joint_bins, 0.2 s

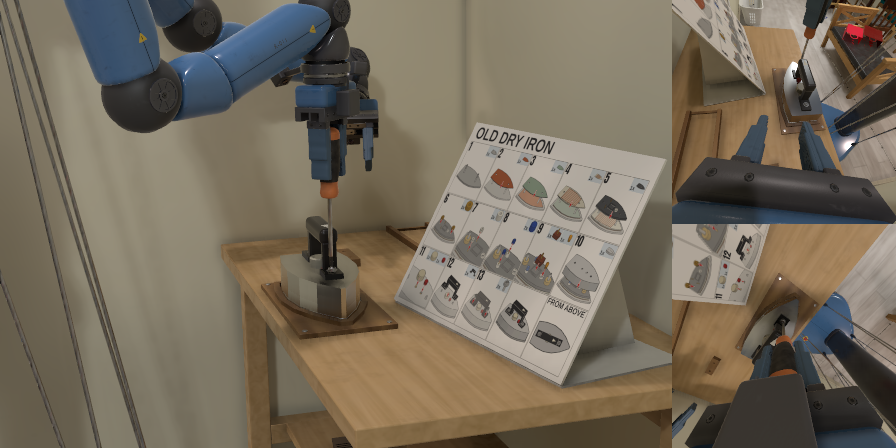R joints -29 12 100 -1 -113 73, 446 -15 1021, 0 -2 -100, -69 -72 1, 30. L joints 19 34 46 43 -108 59, 543 223 989, -20 -76 -62, -97 26 0, 44. Torso joints 841. Base. Camera 72 -1555 1296, 23 95 -22, 97 -25 -3

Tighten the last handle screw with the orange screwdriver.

128 128 128 128 129 44 2 128 129 127 128 128 128 120 128 128 128 128
